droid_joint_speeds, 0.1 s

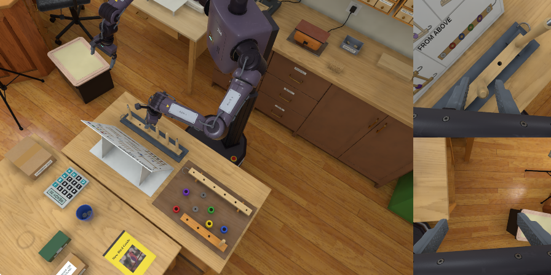R joints 97 45 -108 81 -62 -7 -92, 633 -283 1111, 34 -3 -94, 57 -79 23, 110. L joints 53 34 -76 93 -60 -40 -69, 518 82 976, 34 -11 -93, -31 -95 0, 40. Torso joints 923. Base. Camera 641 887 2326, -25 -40 -88, -92 38 9

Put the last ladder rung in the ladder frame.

[0.00, 0.00, 0.00, 0.00, 0.00, 0.00, 0.00, 0.00, 0.22, 0.02, 0.24, 0.29, -0.67, 0.06, 0.50, 0.64, 0.000, 0.000, 0.000, 0.00]
